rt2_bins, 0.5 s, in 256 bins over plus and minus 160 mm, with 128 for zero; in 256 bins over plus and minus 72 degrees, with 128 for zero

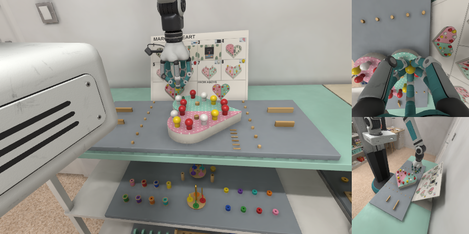R 638 80 926, 0 1 -100, 74 -67 0, 17, tips 0 -16 145, 16 -5 145, 9 14 146, -10 14 146, -16 -4 146. Base. Camera 58 -228 1179, 75 42 -52, 45 -89 -8

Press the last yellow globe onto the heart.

0 135 119 121 128 129 124 230 128 128 128 128 128 128 128 128 128 128 128 128 128 128 128 128 128 128
